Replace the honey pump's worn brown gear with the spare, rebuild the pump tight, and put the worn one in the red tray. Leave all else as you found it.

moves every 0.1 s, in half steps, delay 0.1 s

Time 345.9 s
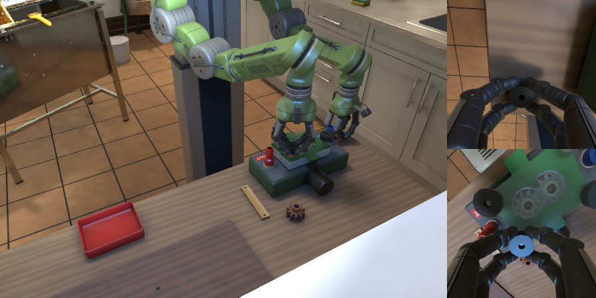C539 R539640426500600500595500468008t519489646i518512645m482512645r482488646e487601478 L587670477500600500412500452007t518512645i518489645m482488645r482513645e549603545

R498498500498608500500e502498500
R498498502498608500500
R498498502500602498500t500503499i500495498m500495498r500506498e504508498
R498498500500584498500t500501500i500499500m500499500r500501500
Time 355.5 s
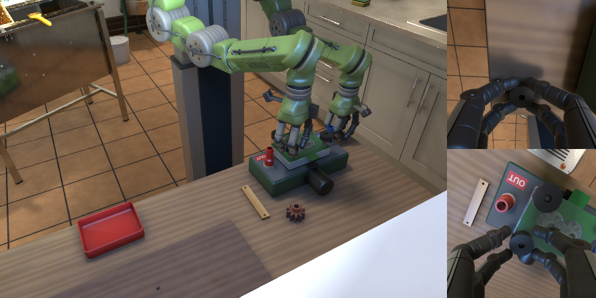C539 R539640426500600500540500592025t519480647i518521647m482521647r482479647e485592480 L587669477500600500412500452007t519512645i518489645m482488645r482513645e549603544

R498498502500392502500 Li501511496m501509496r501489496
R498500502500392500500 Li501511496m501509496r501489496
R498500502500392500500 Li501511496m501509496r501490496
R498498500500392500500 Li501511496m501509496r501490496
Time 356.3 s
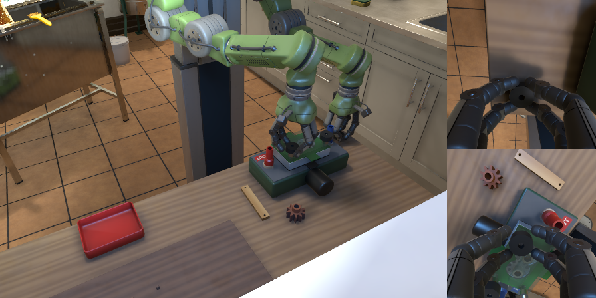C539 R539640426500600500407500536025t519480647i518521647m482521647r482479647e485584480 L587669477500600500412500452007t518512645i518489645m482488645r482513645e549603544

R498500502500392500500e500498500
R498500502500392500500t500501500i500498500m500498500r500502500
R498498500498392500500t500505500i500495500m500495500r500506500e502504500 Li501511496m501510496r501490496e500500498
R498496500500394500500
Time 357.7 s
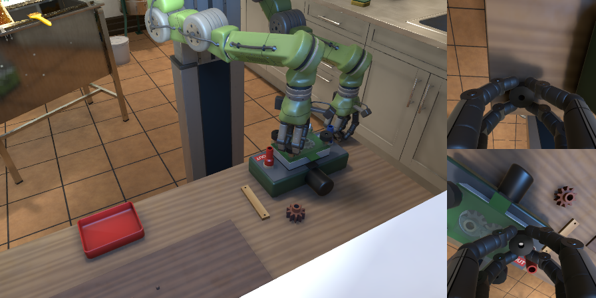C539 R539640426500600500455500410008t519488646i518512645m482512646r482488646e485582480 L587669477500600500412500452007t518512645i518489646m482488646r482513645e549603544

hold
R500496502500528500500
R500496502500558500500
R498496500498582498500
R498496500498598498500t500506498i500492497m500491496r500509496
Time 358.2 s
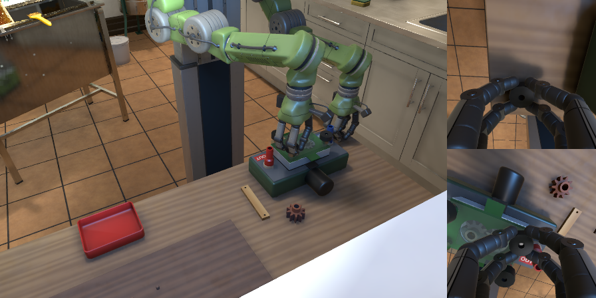C539 R539640426500600500426500433008t519487646i518512645m482512646r482488646e485584480 L587669477500600500412500452007t518512645i518489646m482488646r482513645e549603545

R500496502500606500500t500507498i500491497m500490496r500510496
R500496500500608500500t500508497i500490496m500489495r500512495
R498496500500608498500i500489496m500489496
R498496500500608498500m500488496
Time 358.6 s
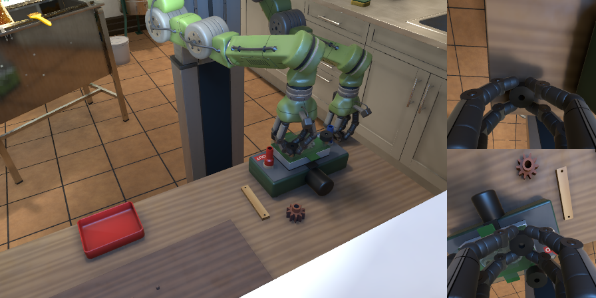C539 R539640426500600500400500507006t519489645i518511645m482512645r482489646e485588480 L587669477500600500412500452007t518512645i518489646m482488646r482513645e549603544

R498496500500608500500i500490496m500489496r500511496
R498496500500608500500m500490496r500510496
R500496500500608500500t499505498i500492497m500491496r500509496
R498496500500608500500i500493497m500492497r500508497
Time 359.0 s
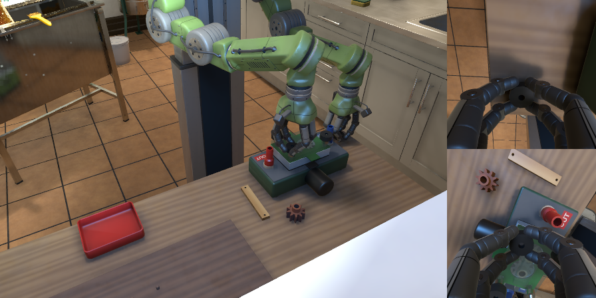C539 R539640426500600500436500577006t519489645i518511645m482511646r482489646e486592479 L587669477500600500412500452007t518512645i518489646m482488646r482513645e549603544

R498496500498608500500t499503499i500494498m500493498r500506498
R498498500498608500500i500495498m500494498
R498498502500608498500t500503499m500495498r500505498
R498498500500608498500t500502500i500496499m500496499r500504499
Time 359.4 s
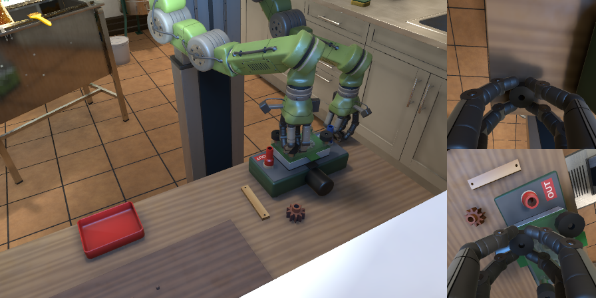C539 R539640426500600500511500599007t519489646i518512646m482512646r482489646e486597479 L587669477500600500412500452007t518512645i518489646m482488646r482513645e549603544

R498498500500608500500t500501500i500498499m500497499r500503499
R498498502500608500500i500498500m500498499r500502499
R498498502500608500500r500501499
R498498502500608500500t499500500i500498500e502504496
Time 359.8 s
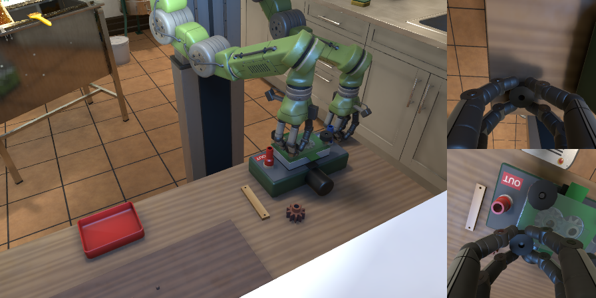C539 R539640426500600500580500561008t519488646i518512646m482513646r482488646e487601478 L587669477500600500412500452007t518512645i518489646m482488646r482513645e549603544

R498498500500608498500m500498500
R498498500500608498500i500499500r500501500e502504498
R498498500500608500500m500499500e500500496
R498500500500608500500e500498500
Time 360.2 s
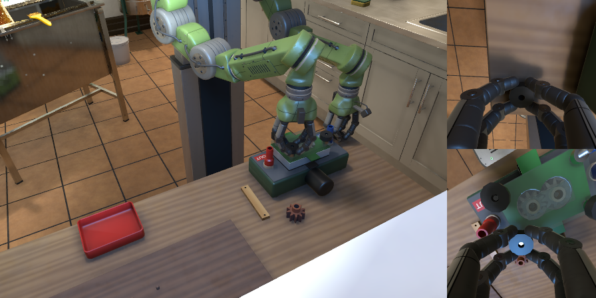C539 R540640426500600500599500484008t519488647i518512647m482512647r482488647e487601478 L587669477500600500412500452007t518512645i518489646m482488646r482513645e549602544

R498500502500608500500e500500500
R498498502500608500500e502500500
R498498502500608498500
R498500502498606498500t499500500
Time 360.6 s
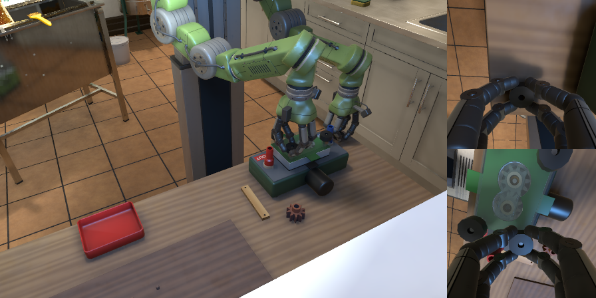C539 R539640426500600500557500418008t519488647i518512646m482512647r482488647e487602477 L587669477500600500412500452007t518512645i518489646m482488646r482513645e549602544

R498498502500592500500t500498500i500502500m500501500r500498500e504510498
R498498502500570500500t500494500i500506500m500506500r500494500
R498500502500538500500t500492500i500509500m500508500r500492500
R498498502500512500500t500492500i500509500m500508500r500491500
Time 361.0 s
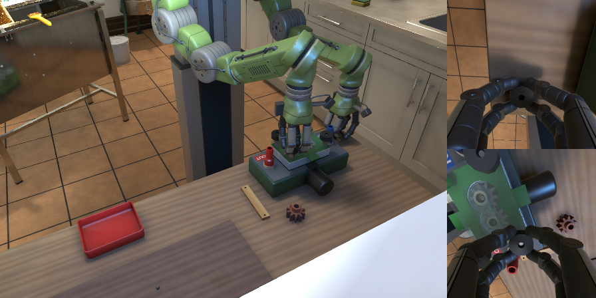C539 R539640426500600500508500400017t519483647i518516646m482516646r482484647e488604477 L587669477500600500412500452007t518512645i518489646m482488646r482513645e549602544

R498498502500502500500i500507500m500506500r500493500
Rt500499500i500503500m500502500r500497500
R498498500500494500500i500501500
R498498500500472500500i500499500r500501500
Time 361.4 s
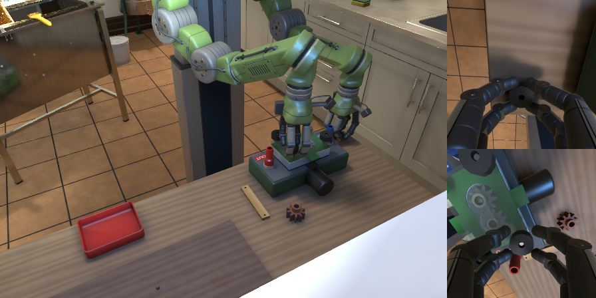C539 R539640426500600500509500400027t519479647i518522646m482521647r482478647e488604477 L587669477500600500412500452007t518512645i518489646m482488646r482513645e549602544

R498498502500446500500
R498500502500420500500
R498500502500400500500
R498498502500394500500
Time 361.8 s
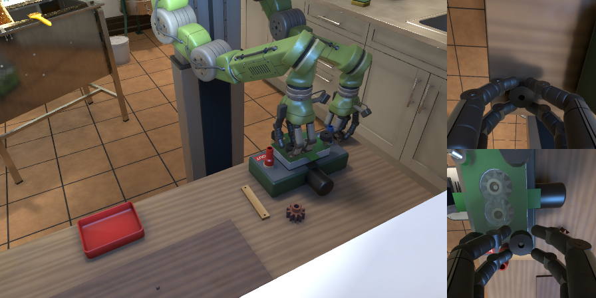C539 R539640426500600500561500420026t519479647i518521646m482521646r482479647e487602478 L587669477500600500412500452007t518512645i518489646m482488646r482513645e549602544

R498498500500392500500
R498500500500392500500
R498498502500390500500
R498498502500392500500
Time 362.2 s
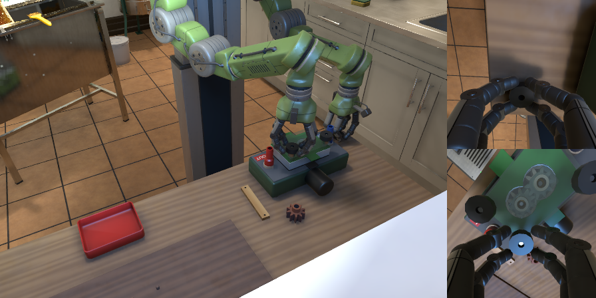C539 R539640426500600500599500490026t519479647i518521646m482521646r482479647e486599478 L587669477500600500412500452007t518512645i518489646m482488646r482513645e549602544

R498498502500392500500
R498498502500392500500
R498500502500392502500
R498498500498392502500
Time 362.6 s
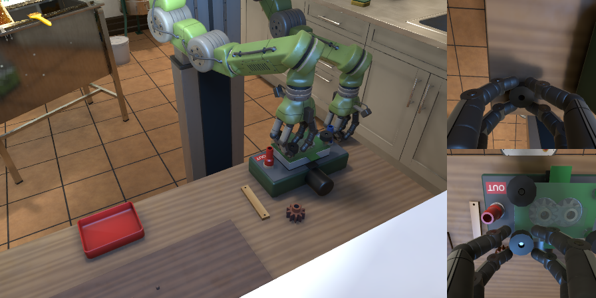C539 R539640426500600500576500565026t519479647i518521646m482521646r482479647e486595479 L587669477500600500412500452007t518512645i518489646m482488646r482513645e549602544

R498498502500390500500
R498498502500392500500
R498498502500392500500
R498498502500392500500
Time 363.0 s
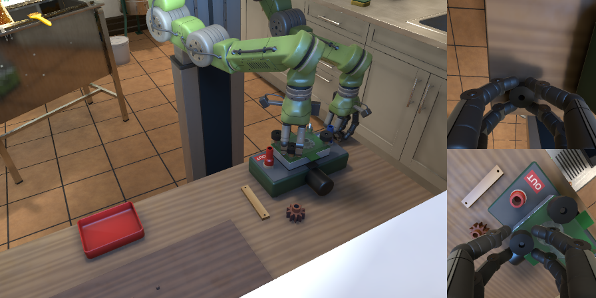C539 R539640426500600500505500600026t519479647i518521646m482521646r482479647e485592479 L587669477500600500412500452007t518512645i518489646m482488646r482513645e549602544

R498500502500392500500
R498500500500392500500
R498498500500390500500
R498498500498390500500
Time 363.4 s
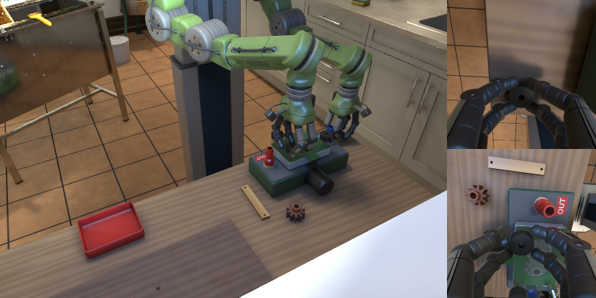C539 R539640425500600500431500572026t519479647i518521646m482521646r482479647e485588480 L587669477500600500412500452007t518512645i518489646m482488646r482513645e549602544

R498498502498392500500
R498498502500392500500
R498498502500392500500
R498498502500392500500
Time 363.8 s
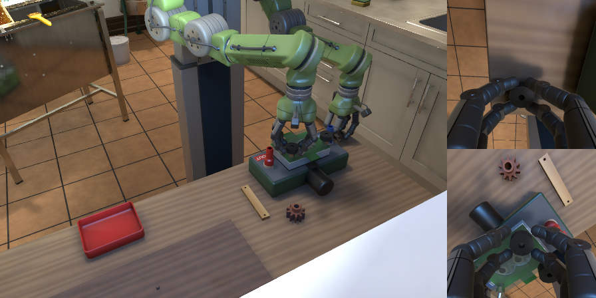C539 R539640425500600500400500499026t519479647i518521646m482521646r482479647e485585480 L587669477500600500412500452007t518512645i518489646m482488646r482513645e549602544

R498500502500392502500t500503500i500498500m500497500r500503500e502496498
R498500502500392500500t500505500i500496500m500495500r500505500
R500498502500394500500i500496500r500505500e500500500 Le500500498
R498498502500408500500t500505500i500496500m500495500r500505500
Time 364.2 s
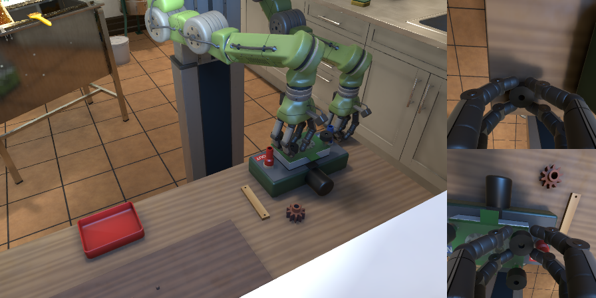C539 R539640426500600500431500427018t519483647i518518646m482517647r482483647e485584480 L587669477500600500412500452007t518512645i518489646m482488646r482513645e549602544

R498500502500430500500i500496500m500496500r500504500
R498498500500462500500t500501499i500499499m500498499r500502499
R498498500500486500500t500503498i500495498m500494497r500506497
Rt500505497i500493497m500492496r500508496
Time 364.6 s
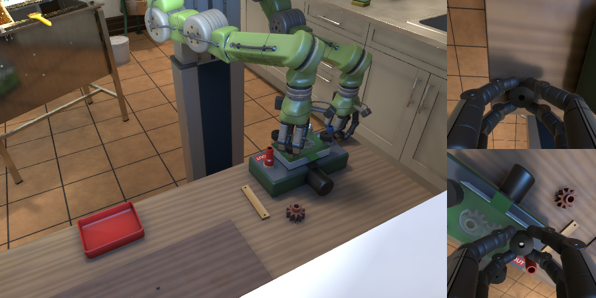C539 R539640426500600500459500409013t519486646i518515645m482514646r482486646e485582480 L587669477500600500412500452007t518512645i518489646m482488646r482513645e549602544

Rt500502499i500497499m500497499r500504499
R498498502500506500500t499503499i500497499m500495499r500504499
R498496502500526500500t499504499i500496499m500494498r500506498
R498498500498550500500
